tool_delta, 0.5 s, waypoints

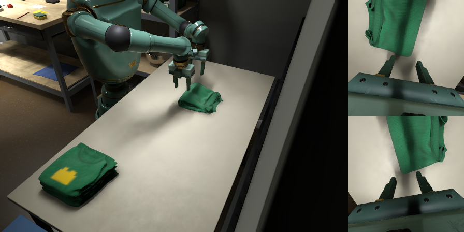R 46 647 1017, 7 99 7, 89 -3 -46, 53. L 122 646 1162, -1 99 -10, -89 4 45, 56. Base. Camera 763, 1 63 77, 100 -1 0

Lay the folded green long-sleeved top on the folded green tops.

R504490545487504500497 L509507545514503500491 B500500500
